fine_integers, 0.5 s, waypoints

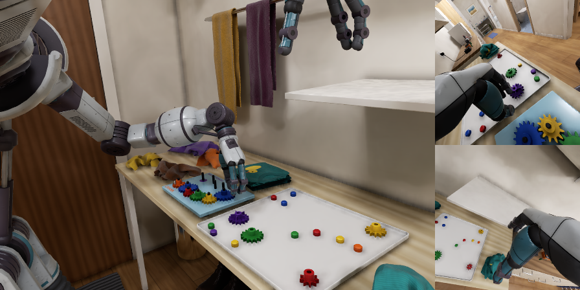R 566 -353 525, 0 0 -100, 100 0 0, 119, tips 21 -14 152, 30 130 154, 6 130 155. L 567 82 92, -1 -2 -100, 0 100 -2, 29, tips 21 -33 153, 34 -83 155, 9 -83 155. Camera 165 -845 518, 35 90 -26, 92 -38 -8
56622,-35258,52465,-22216,-22208,22,11900,2130,-1359,15191,2994,12960,15360,574,13027,15451,56668,8153,9225,71,-31332,243,2894,2128,-3342,15282,3379,-8264,15487,926,-8290,15461

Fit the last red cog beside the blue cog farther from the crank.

56615,-35239,52475,-22205,-22215,-4,11900,2125,-1353,15192,2996,12954,15362,572,13023,15453,56513,-12074,8033,-1758,-31354,351,2961,2143,-3321,15286,3381,-8302,15439,931,-8279,15465
